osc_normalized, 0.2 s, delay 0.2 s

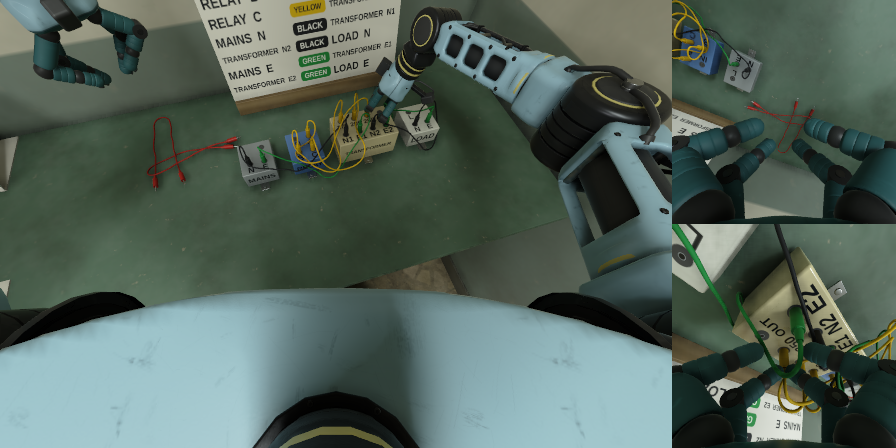R 630 -100 100, 12 36 -93, -92 39 3, 31, tips 19 -24 109, 19 23 108, -19 9 128, -19 -8 127. L 457 331 326, 0 0 -100, -67 74 0, 32, tips 19 24 109, 19 -24 109, -19 -17 131, -19 17 131. Base. Head 0 68. Camera 106 1 593, 38 0 -92, 0 -100 0

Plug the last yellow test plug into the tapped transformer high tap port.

[-0.001, -0.005, 0.002, 0.000, 0.000, 0.000, 0.42, 0.000, 0.000, 0.000, 0.000, 0.000, 0.000, 0.000, 0.000, 0.000, 0.000, 0.000, 0.000, 0.000, 0.000, 0.000, 0.000, 0.000, 0.000, 0.43, 0.000, 0.000, 0.000, 0.000, 0.000, 0.000, 0.000, 0.000, 0.000, 0.000, 0.000, 0.000, 0.000, 0.000, 0.000, 0.000, 0.000]
